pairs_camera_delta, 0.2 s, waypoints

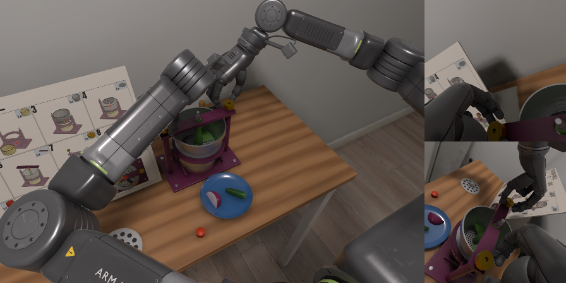R 38 -108 740, -5 65 76, -87 35 -35, 25, tips 15 30 124, 17 74 126, 5 65 125, -10 40 65, -21 39 59. L -116 -38 673, -2 66 75, 77 49 -41, 27, tips 15 -22 124, 24 -64 125, 6 -64 125, -10 -40 66, -21 -39 59. Base. Camera 666, 2 -67 -75

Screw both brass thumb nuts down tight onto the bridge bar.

R: position x=+8 y=+12 z=-11 rotation rx=-1.5 ry=+15.2 rz=+15.2 grip=-23 thumb thumb_x=+2 thumb_y=+17 thumb_z=-5 index index_x=+6 index_y=-10 index_z=-2 middle middle_x=+0 middle_y=-7 middle_z=-2 ring ring_x=+0 ring_y=+1 ring_z=-3 little little_x=+1 little_y=+1 little_z=-3 | L: position x=+2 y=+2 z=-3 rotation rx=-1.0 ry=+15.7 rz=+18.1 grip=-11 thumb thumb_x=+1 thumb_y=-12 thumb_z=-2 index index_x=-1 index_y=+1 index_z=-1 middle middle_x=+0 middle_y=+2 middle_z=-1 ring ring_x=+0 ring_y=-1 ring_z=-2 little little_x=+0 little_y=-1 little_z=-2 | base forward=+0 left=+0 turn_left=+0.0
